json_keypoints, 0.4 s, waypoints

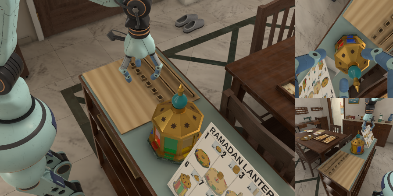R 370 -260 365, -1 0 -100, 99 15 0, 70, tips 0 -43 146, 37 21 147, -37 21 147. Base. Camera 29 -915 1052, 33 59 -74, 87 -50 -1
{"arm": {"points": [370.8, -259.7, 484.7, 325.9, -266.4, 364.9, 414.4, -252.7, 364.5], "thumb": [0.0, -42.7, 146.5], "index": [37.1, 21.2, 146.7], "middle": [-37.0, 21.5, 146.7]}, "base": [0.0, 0.0, 0.000]}

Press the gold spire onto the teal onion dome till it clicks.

{"done": true}
